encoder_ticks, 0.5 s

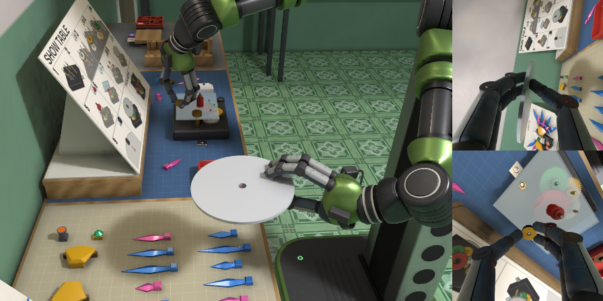R joints -18 9 70 -38 -61 -110, 541 -129 80, 0 0 -100, -78 62 0, 16, tips 0 -16 145, 12 17 147, -12 16 147. L joints 66 -13 77 61 -80 -115, 384 336 177, 88 -45 17, 15 -8 -98, 0, tips 0 9 144, 12 -7 146, -12 -6 146. Torso joints 825. Base. Camera 528 928 625, -9 -83 -56, -100 9 2
1838,2152,2849,1615,1354,799,16,0,-16,145,12,17,147,-12,16,147,2804,1898,2923,2745,1135,743,0,0,9,144,12,-7,146,-12,-6,146,825,0,0,2048

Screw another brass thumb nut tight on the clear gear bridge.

1831,2166,2831,1597,1301,878,1,0,5,134,12,-2,139,-12,-2,138,2805,1898,2923,2746,1135,741,0,0,-16,130,12,20,129,-12,17,133,825,0,0,2048
